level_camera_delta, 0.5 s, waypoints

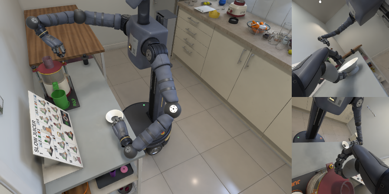R -523 660 1053, 3 100 -1, 95 -3 -32, 18, tips 15 28 125, 24 60 126, 6 62 125, -10 43 55, -22 42 51. L -129 915 708, -36 59 72, 26 81 -53, 30, tips 15 -24 124, 23 -69 126, 6 -69 125, -10 -40 66, -21 -39 60. Base. Camera 1718, 3 69 72, 100 -4 0

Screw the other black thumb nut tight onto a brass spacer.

R501507501499500500485t502514497i498491497m500496498r500500500l500500500 L500500500500500500499t500500499m500500500r500500500l500500501
